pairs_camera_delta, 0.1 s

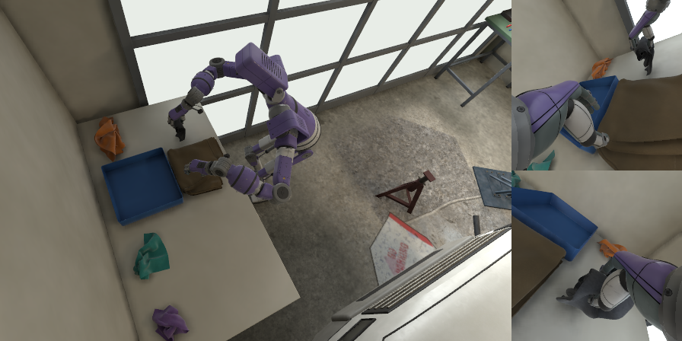R -443 -254 1621, -23 50 84, -87 29 -41, 14, tips 15 30 124, 21 59 125, 4 59 125, -13 55 123. L -296 7 1439, -30 40 86, 90 42 12, 51, tips 15 -14 124, 21 -80 126, 4 -80 126, -12 -81 122. Base. Camera 1469, 15 -46 -87

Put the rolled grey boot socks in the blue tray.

R: position x=-3 y=-9 z=-28 rotation rx=-0.2 ry=-0.4 rz=+0.2 grip=-14 thumb thumb_x=+2 thumb_y=+18 thumb_z=-5 index index_x=-1 index_y=-10 index_z=-4 middle middle_x=+0 middle_y=-5 middle_z=-2 ring ring_x=+1 ring_y=-2 ring_z=-1 | L: grip=+1 thumb thumb_x=+0 thumb_y=+0 thumb_z=+0 index index_x=+0 index_y=+1 index_z=+0 middle middle_x=+0 middle_y=+1 middle_z=+0 ring ring_x=+0 ring_y=+1 ring_z=+0 | base forward=+0 left=+0 turn_left=+0.0
